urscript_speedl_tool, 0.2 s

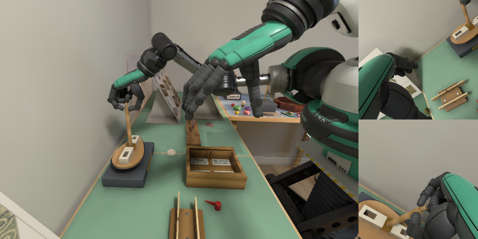R -158 197 491, -6 100 0, -100 -6 2, 5, tips 20 32 106, 18 61 108, 7 44 73, -10 41 65, -22 40 58. L 80 103 275, 0 100 0, 100 0 -3, 96, tips 15 12 123, 21 -106 124, 4 -106 125, -13 -107 122, -28 -104 102. Camera 406, 1 41 91, 100 -3 0

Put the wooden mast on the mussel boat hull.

speedl(in_tool([0.000, 0.001, 0.003, 0.00, 0.00, 0.00]), a=5) # right
rq_move(240) # right
set_thumb([-0.041, 0.002, 0.000]) # right
set_index([0.036, -0.005, 0.000]) # right
set_middle([0.000, 0.000, 0.000]) # right
set_ring([0.000, 0.000, 0.000]) # right
set_little([0.000, 0.000, 0.000]) # right
speedl(in_tool([0.000, 0.000, 0.000, 0.00, 0.00, 0.00]), a=5) # left
rq_move(0) # left
set_thumb([0.000, 0.000, 0.000]) # left
set_index([0.000, 0.000, 0.000]) # left
set_middle([0.000, 0.000, 0.000]) # left
set_ring([0.000, 0.000, 0.000]) # left
set_little([0.000, 0.000, 0.000]) # left
